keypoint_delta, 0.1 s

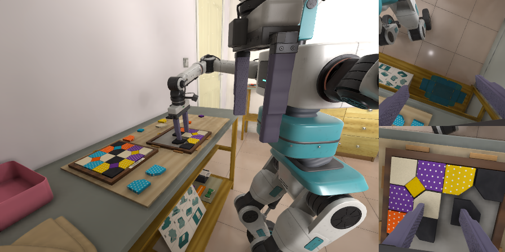R -45 336 802, 7 99 13, -46 15 -88, 68. L 110 99 294, 0 100 0, 3 0 -100, 128. Base. Camera 1180, -1 34 94, 100 4 0

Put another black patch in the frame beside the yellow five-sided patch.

R504502504500500500499500500 L500500500 B500500500
